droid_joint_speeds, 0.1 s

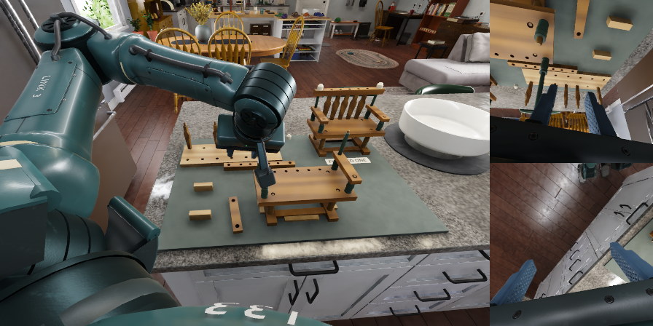R joints 155 63 -117 103 -55 115 -139, 337 -333 407, 0 0 -100, 0 100 0, 110. L joints 114 53 -103 135 78 -107 114, 384 262 224, 36 44 -82, -62 77 13, 41. Torso joints 485. Base. Head 36 41. Camera 97 49 501, 61 44 -65, 59 -81 0

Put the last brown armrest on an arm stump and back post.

[-0.01, 0.02, -0.01, 0.04, -0.01, -0.02, 0.01, 0.00, -0.41, -0.09, -0.64, 0.35, -0.91, 0.26, 0.89, 0.62, 0.013, 0.000, 0.000, 0.00, 0.00, 0.00]
